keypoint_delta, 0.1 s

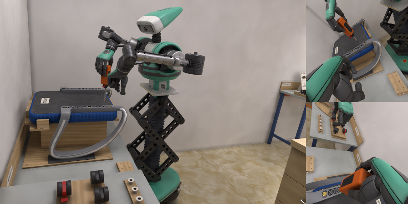R -242 267 1317, -4 100 -1, -33 -3 -94, 36, tips 15 17 125, 22 68 126, 5 69 125, -12 59 120, -27 63 110. L -126 303 1044, -1 100 0, 50 1 -86, 13, tips 17 -27 106, 17 -66 107, 6 -43 74, -10 -41 65, -21 -39 59. Base. Camera 739, 3 30 95, 99 -10 0

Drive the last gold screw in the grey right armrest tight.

R518504507498499486502500517t501534490i499479493m500486495r500499500l500500500 L500500500502499497498499505t500500500i500500500m500500500l500500499 B500500500
